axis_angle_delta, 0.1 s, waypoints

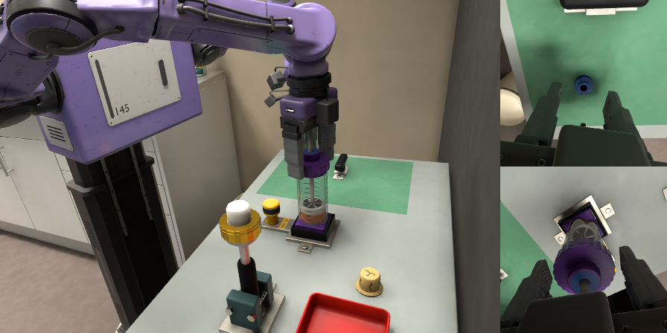R 510 46 153, 0 0 -100, -13 -99 0, 77. L 355 286 45, 1 0 -100, 2 -100 0, 49. Base. Camera 798 -452 436, -59 68 -44, 79 61 -11

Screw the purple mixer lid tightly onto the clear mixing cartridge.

right position: 0.0 0.1 0.0; rotation: -0.42 0.32 0.85 0.2; gripper: 5.9
left position: 0.0 0.0 0.0; rotation: -0.09 0.95 -0.28 0.3
base: 0.1 0.0 -0.1
